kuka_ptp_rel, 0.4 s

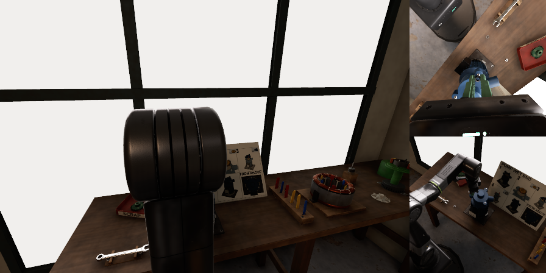R joints -8 13 78 0 89 -138, 475 -7 995, 0 0 -100, 56 83 0, 12. Torso joints 264. Base. Camera -76 -9 1350, 95 -9 -30, -10 -100 0

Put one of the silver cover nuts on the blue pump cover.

PTP_REL {A1 -0.19, A2 0.25, A3 0.69, A4 0.00, A5 -0.94, A6 0.19}
GRIP(0.0)
